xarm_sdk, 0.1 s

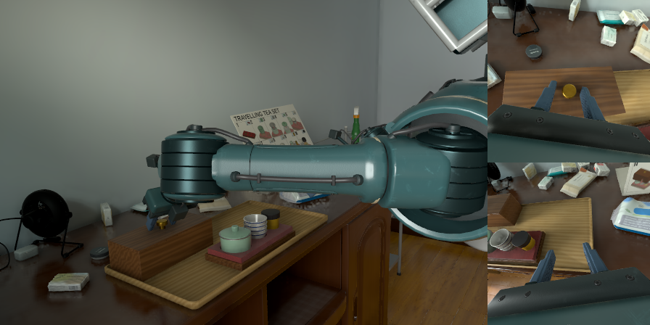R 460 -217 103, 75 17 -64, 22 -97 0, 54. L 661 154 94, 65 -21 -73, -30 -95 0, 46. Base. Camera -59 784 438, 59 -78 -22, -80 -59 -4
right.set_servo_cartesian([460.0, -216.7, 102.5, -179.9, -50.2, 12.8])
right.set_gripper_position(415)
left.set_servo_cartesian([660.7, 154.4, 93.5, -179.8, -43.1, -17.8])
left.set_gripper_position(355)
base.move(0.0, 0.0, 0.0)

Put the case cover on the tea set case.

right.set_servo_cartesian([460.0, -216.8, 102.5, -179.9, -50.2, 12.8])
left.set_gripper_position(115)
